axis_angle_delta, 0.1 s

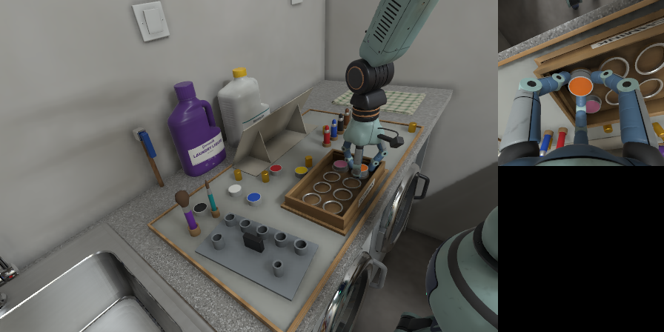R 297 -130 40, -1 0 -100, 76 65 -1, 35, tips 0 -26 146, 22 12 147, -21 12 146. Base. Camera 96 469 475, 61 -58 -55, -75 -65 -15

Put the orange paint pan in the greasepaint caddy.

position: 0.0 0.0 0.5; gripper: 4.0; thumb: 0.0 -0.2 0.0; index: 0.1 0.1 0.0; middle: -0.2 0.1 0.0
